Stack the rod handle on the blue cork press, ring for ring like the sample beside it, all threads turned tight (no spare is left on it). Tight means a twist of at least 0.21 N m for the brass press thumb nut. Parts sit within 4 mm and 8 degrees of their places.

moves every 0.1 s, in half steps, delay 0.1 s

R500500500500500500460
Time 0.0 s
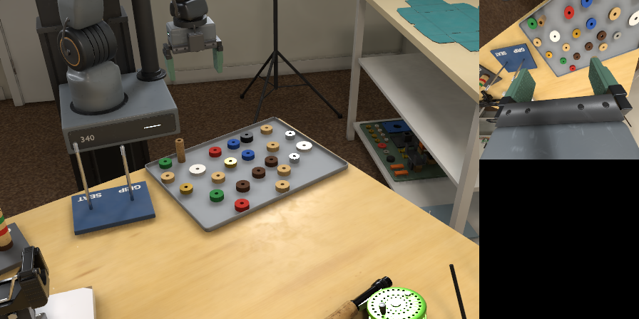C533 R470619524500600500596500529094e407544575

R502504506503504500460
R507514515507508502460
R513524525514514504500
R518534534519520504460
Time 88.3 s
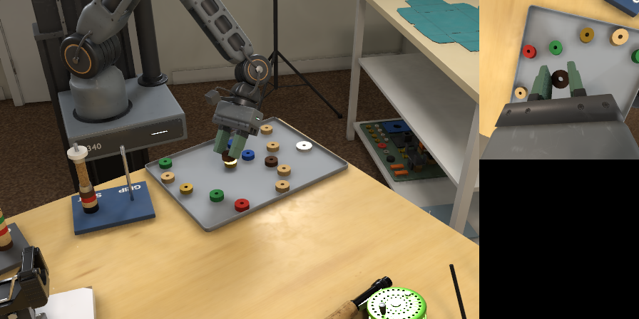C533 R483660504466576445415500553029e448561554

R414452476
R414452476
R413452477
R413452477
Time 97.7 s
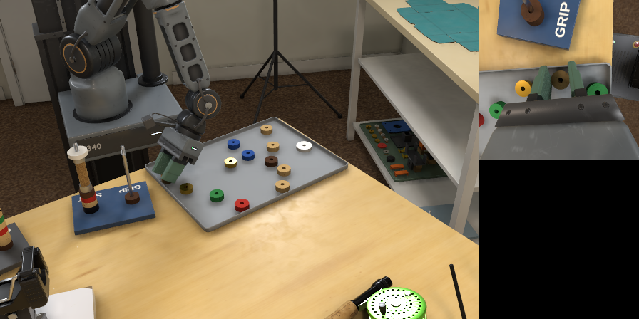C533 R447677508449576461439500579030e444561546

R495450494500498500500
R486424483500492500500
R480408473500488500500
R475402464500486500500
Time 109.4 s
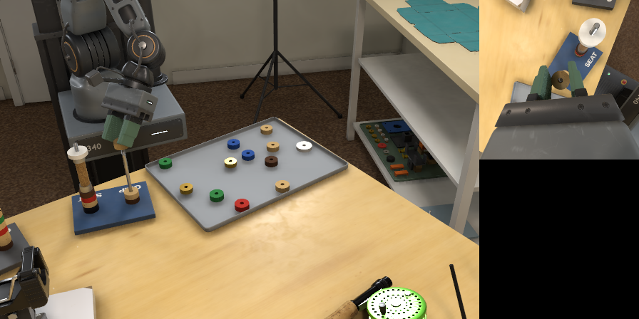C533 R431639486466577445415500553031e409544563

R500508500
R500506500
hold
hold
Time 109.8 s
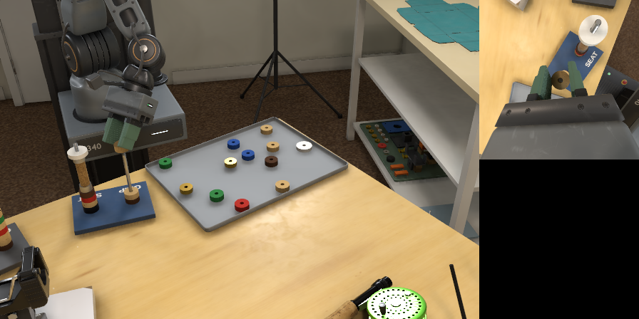C533 R431640486466577445415500553031e409544562

hold
R500522500
R500550500
R500572497498500501500
R502584499
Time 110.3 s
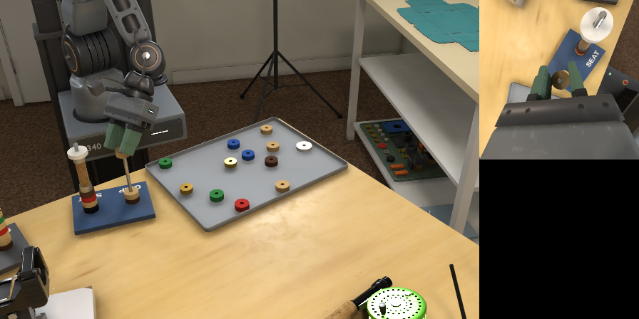C533 R431646486466577445415500553031e412545558

R500584500
R500574500
R500554500
R502536499500500500511
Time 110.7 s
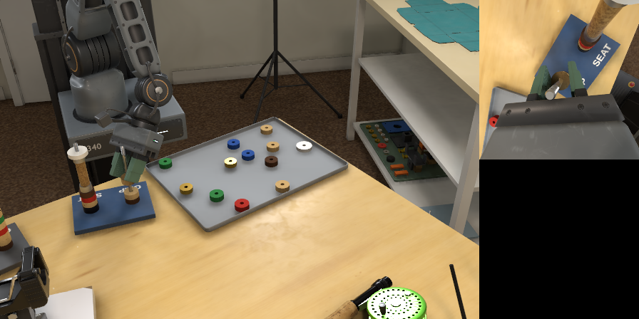C533 R431663486465576445415500553031e422550546

R501516502
R501504502
R500500500
hold
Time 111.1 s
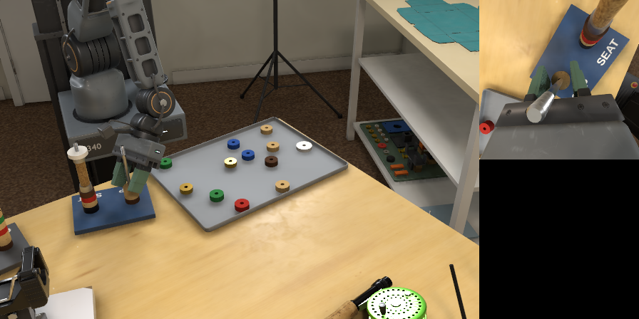C533 R431668486465576445415500553041e425553542

hold
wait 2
R500476500
R500450500
R498424501
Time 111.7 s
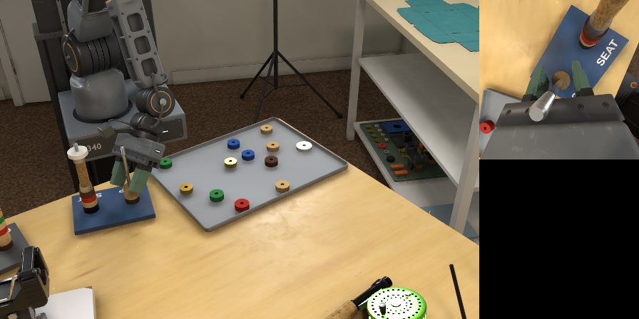C533 R431666485465576445415500553042e424552543

R500404500
R501394502
R508396501502496499500
R530412495503486500500
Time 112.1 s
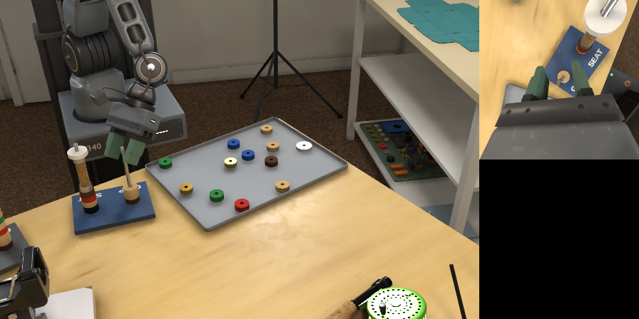C533 R431646486466576445415500553042e413545558

R558432491501476502500
R576464488498468501500
R585492489500464500500
R585514489500462500500
